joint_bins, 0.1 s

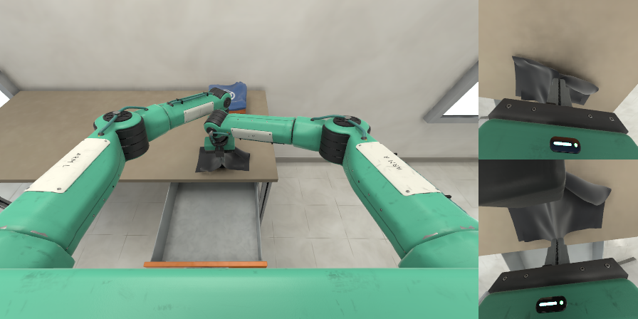R joints 73 3 -96 68 -106 75 -114, 627 74 881, 6 1 -100, 3 -100 -1, 2. L joints 75 7 -95 43 87 -77 -141, 741 75 878, -7 0 -100, 3 -100 0, 2. Torso joints 734. Base. Head 0 52. Camera 133 0 1518, 61 0 -79, 0 -100 0

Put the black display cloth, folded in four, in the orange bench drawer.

127 127 127 127 127 127 128 0 127 127 128 126 128 129 127 0 128 128 128 128 128 128
